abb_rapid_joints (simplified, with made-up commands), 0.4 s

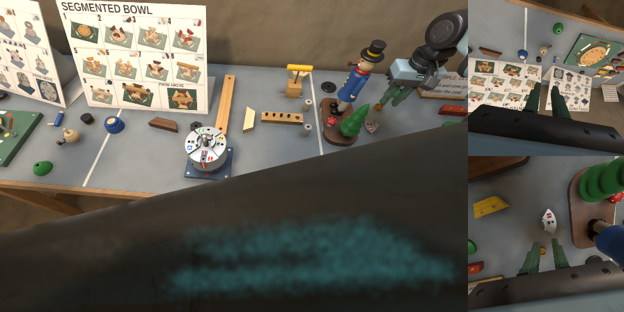R joints 88 78 -84 81 88 -80 25, 425 -583 90, 0 0 -100, 37 93 0, 24. L joints 147 77 -118 122 82 -72 25, 467 380 316, 58 -1 -82, 30 94 19, 21. Torso joints 494. Base. Head -15 60. Camera 110 -17 541, 48 -13 -87, -26 -97 0
T_ROB_R: MoveAbsJ [87.8,77.8,-84.3,81.3,88.1,-80.1,25.2], v10, fine, tool0;
T_ROB_R: g_MoveTo 24.0;
T_ROB_L: MoveAbsJ [146.9,77.0,-117.8,121.7,81.6,-71.9,24.7], v10, fine, tool0;
T_ROB_L: g_MoveTo 21.4;
Set_torso [493.9];
Set_base [0.0,0.0,0.0];
Set_head [-14.9,59.9];

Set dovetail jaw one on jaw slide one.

T_ROB_R: MoveAbsJ [86.2,77.4,-84.6,80.7,88.0,-78.2,25.1], v40, fine, tool0;
Set_base [-0.1,0.0,0.0];
